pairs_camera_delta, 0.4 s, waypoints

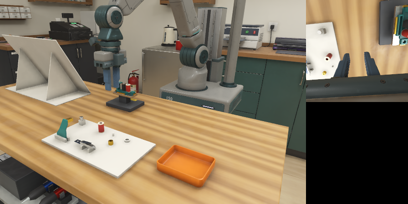R -142 -58 773, -2 93 36, 54 -29 79, 31. Base. Camera 353, 1 -93 -36

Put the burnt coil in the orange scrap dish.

position x=+23 y=-51 z=+124 rotation rx=+0.2 ry=-0.4 rz=-0.2 | base forward=+0 left=+0 turn_left=+0.0
